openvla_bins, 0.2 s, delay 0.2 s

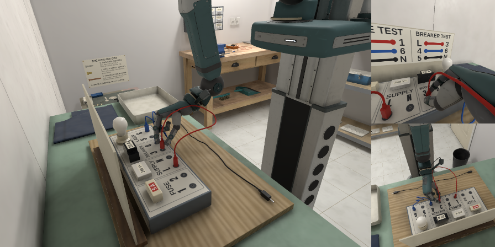R -70 51 682, -21 97 -15, -97 -18 15, 5, tips 16 33 124, 17 61 126, 7 45 63. Camera 461, -5 -88 -47

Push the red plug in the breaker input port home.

127 124 125 130 129 125 20 127 128 128 126 128 127 128 128 132
